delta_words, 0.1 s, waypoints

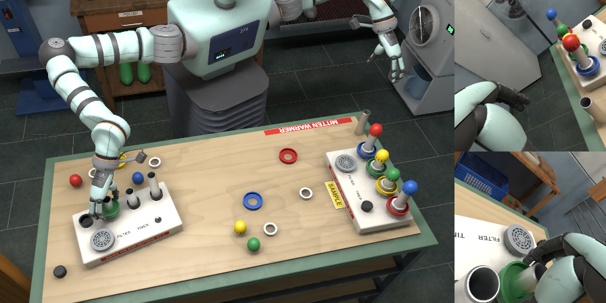R -310 866 500, -2 100 -6, -39 -6 -92, 51, tips 13 5 104, 20 68 106, 6 68 105. L 455 733 883, 0 100 0, -53 0 85, 81, tips 13 10 103, 18 -89 104, 3 -90 105. Base. Camera 1806, 0 79 62, 100 0 0

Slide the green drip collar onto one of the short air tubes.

R down 2 away 1 tipaway 0 open 1t500500500i500501500m500502500 L right 1 away 1 tipaway 0 B500500500
